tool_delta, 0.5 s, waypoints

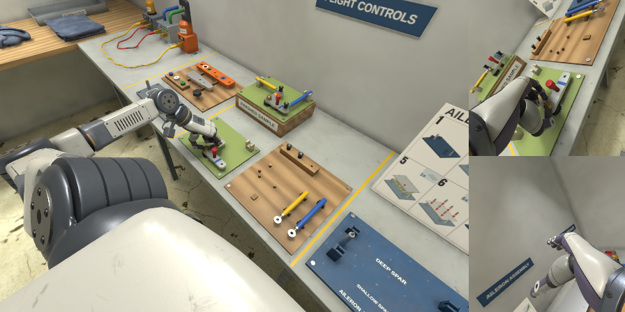R 603 75 -120, 58 26 77, 80 -36 -48, 96, tips 15 -12 123, 21 106 124, 4 106 125, -13 107 122, -28 104 102. L -96 575 515, 1 100 0, -99 1 -11, 10, tips 17 -30 106, 19 -64 108, 6 -45 70, -10 -42 62, -21 -41 56. Base. Head 49 50. Camera 605, 0 77 64, 100 0 0

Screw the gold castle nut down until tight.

R500500500 L500500500500500500490t500490498i501512497m500500500r500500500l500500500 B500500500 E500500
